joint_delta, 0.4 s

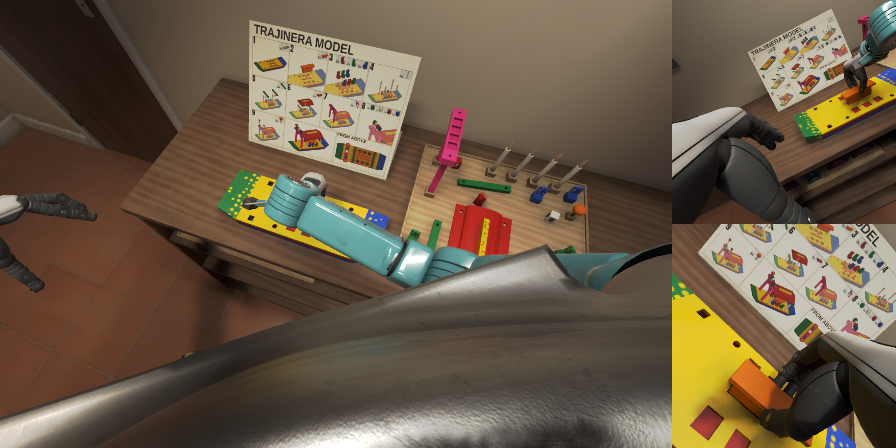R joints 20 -1 -44 84 -24 -90 78, 440 -69 78, 0 1 -100, 81 -58 -1, 25, tips 16 25 124, 21 64 125, 4 65 125. L joints 2 53 8 112 83 -77 -12, 375 326 263, -16 -25 -96, -84 54 0, 96, tips 15 12 123, 21 -106 124, 4 -106 125. Torso joints 465. Base. Head -17 63. Camera 87 -19 681, 43 -13 -89, -30 -96 0

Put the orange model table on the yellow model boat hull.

R498498499483497515508485t501519495i499489497m501494498 B500500500 E501499
